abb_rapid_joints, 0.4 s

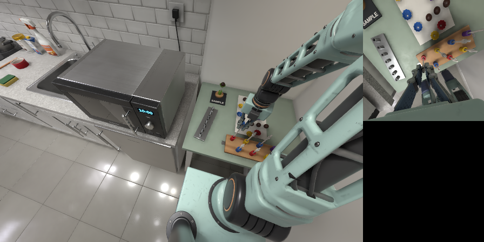R joints 3 13 -3 132 0 35 9, 375 -40 172, 1 -1 -100, -26 -97 1, 11. Torso joints 450. Camera -14 155 722, 51 15 -85, 29 -96 0
MoveAbsJ [3.4,13.1,-2.9,131.6,-0.2,34.8,8.9], vmax, fine, tool0;
g_MoveTo 11.5;
Set_torso [450.0];

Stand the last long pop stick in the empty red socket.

MoveAbsJ [3.6,16.7,-2.8,132.5,0.1,30.2,8.7], vmax, fine, tool0;
g_MoveTo 7.8;
